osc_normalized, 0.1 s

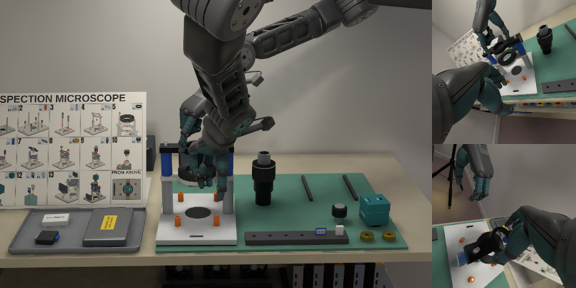R 441 176 203, 9 4 -99, 16 99 6, 55, tips 15 -1 124, 15 95 125, 6 44 68, -10 42 60. L 299 294 174, 0 0 -100, -91 41 0, 52, tips 15 -13 124, 23 -80 125, 6 -80 125, -10 -40 66. Base. Camera -452 1187 701, 60 -72 -35, -77 -64 -1

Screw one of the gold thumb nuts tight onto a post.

[-0.004, -0.052, 0.058, 0.005, 0.004, -0.041, -0.15, 0.000, 0.000, 0.000, 0.000, 0.000, 0.000, 0.000, -0.003, 0.011, 0.000, -0.002, 0.011, -0.089, -0.115, -0.032, 0.000, -0.001, 0.010, -0.03, 0.000, -0.007, 0.000, 0.000, 0.013, 0.001, 0.000, 0.000, 0.000, 0.000, 0.000, 0.000, 0.000, 0.000, 0.000]
